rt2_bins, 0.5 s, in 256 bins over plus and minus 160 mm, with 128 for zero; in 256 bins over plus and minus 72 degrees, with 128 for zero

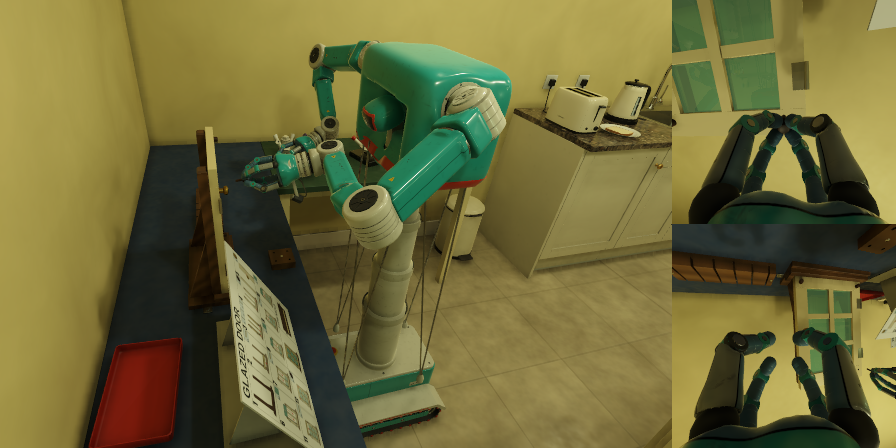R 330 -301 989, 85 29 -44, 10 73 67, 30, tips 0 -22 123, 22 0 123, 0 22 123, -22 0 123. L 491 73 1129, 96 -12 -25, -7 78 -63, 9, tips 0 11 123, 11 0 123, 0 -11 123, -11 0 123. Base. Camera 571 967 1585, -28 -79 -55, -95 29 7

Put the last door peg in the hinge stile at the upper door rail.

0 128 128 128 128 128 128 193 128 128 128 128 128 128 128 128 128 128 128 128 144 132 136 118 107 140 255 128 128 128 128 128 128 128 128 128 128 128 128 128 128 128
